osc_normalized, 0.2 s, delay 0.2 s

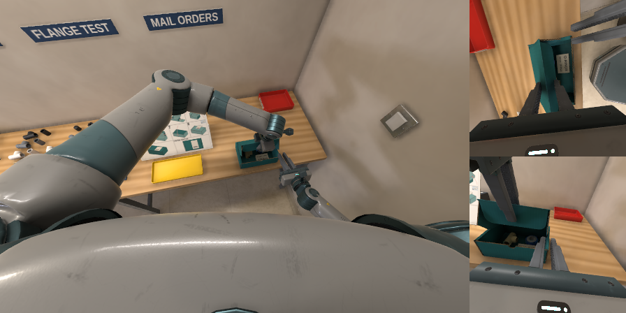R 492 -236 116, 91 21 -36, 22 -98 -1, 14. L 542 -112 150, 32 6 -95, -92 -21 -33, 34. Base. Head 1 63. Camera 118 -1 832, 46 1 -89, 2 -100 0

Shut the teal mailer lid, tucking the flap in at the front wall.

[0.175, -0.134, 0.062, -0.125, -0.142, 0.142, 0.77, -0.051, -0.015, -0.079, 0.044, -0.210, 0.001, 0.48, 0.000, 0.000, 0.000, 0.000, 0.000]
